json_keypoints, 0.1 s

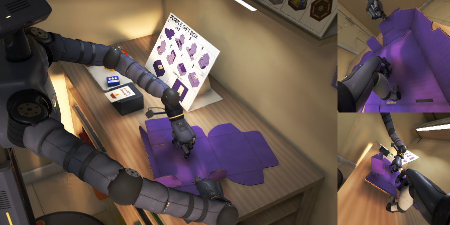R 557 -289 64, -1 46 -89, -4 89 46, 25, tips 16 20 105, 16 76 108, 7 43 74, -10 40 66, -21 39 60. L 557 0 -1, 1 -1 -100, -31 95 -1, 28, tips 15 -17 107, 16 -76 107, 6 -44 74, -10 -40 66, -21 -39 60. Base. Camera 264 -1206 1178, 16 77 -62, 98 -20 0
{"right": {"points": [558.9, -343.6, 170.8, 558.4, -308.6, 53.8, 556.5, -268.6, 74.4], "thumb": [16.3, 19.7, 105.5], "index": [16.1, 76.1, 108.0], "middle": [6.6, 43.3, 73.7], "ring": [-9.8, 40.5, 66.2], "little": [-21.3, 38.9, 59.5]}, "left": {"points": [556.0, 1.1, 118.9, 549.9, 22.9, -1.3, 564.7, -22.3, -0.9], "thumb": [15.1, -17.4, 106.6], "index": [16.1, -76.3, 107.4], "middle": [6.2, -43.6, 74.2], "ring": [-9.8, -40.1, 66.0], "little": [-21.5, -39.1, 59.5]}, "base": [0.0, 0.0, 0.000]}

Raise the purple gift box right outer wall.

{"right": {"points": [560.9, -324.5, 201.0, 559.3, -287.6, 84.8, 557.5, -249.0, 105.3], "thumb": [16.2, 20.8, 104.8], "index": [15.9, 76.0, 108.0], "middle": [6.6, 43.3, 73.8], "ring": [-9.9, 40.4, 65.9], "little": [-20.9, 39.0, 59.4]}, "left": {"points": [556.2, 2.2, 103.9, 548.6, 25.8, -16.1, 563.8, -21.6, -16.1], "thumb": [13.1, -16.6, 107.5], "index": [15.0, -79.7, 109.7], "middle": [6.2, -43.6, 73.7], "ring": [-9.9, -40.1, 65.6], "little": [-21.3, -39.1, 59.0]}}
